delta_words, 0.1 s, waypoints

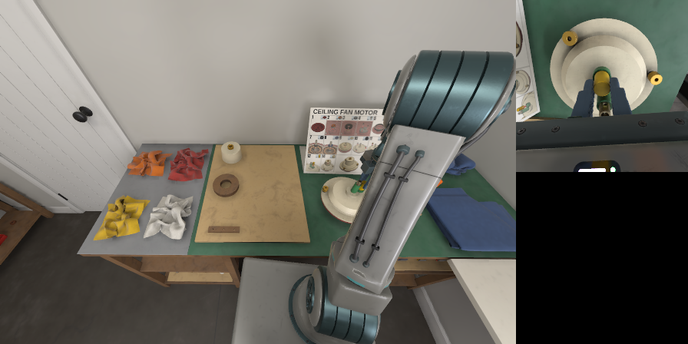R 396 568 420, 0 100 0, 17 0 -99, 20. Base. Camera 716, 0 77 64, 100 0 0

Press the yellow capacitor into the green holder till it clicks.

R down 4 tipaway 0 close 20 B500500500
